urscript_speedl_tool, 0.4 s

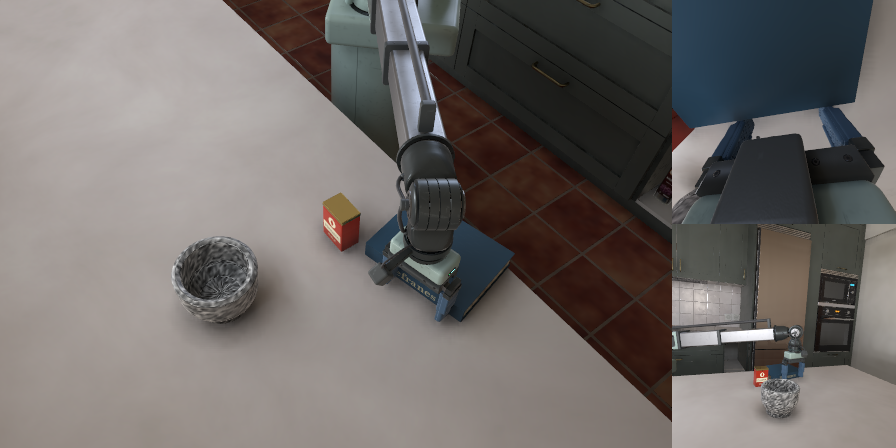R 133 815 505, 0 100 0, 75 0 -67, 94. Camera 837, 0 78 62, 100 -1 0

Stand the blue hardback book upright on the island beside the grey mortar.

speedl(in_tool([0.126, 0.062, 0.000, 0.00, 0.01, -0.39]), a=5)
rq_move(0)
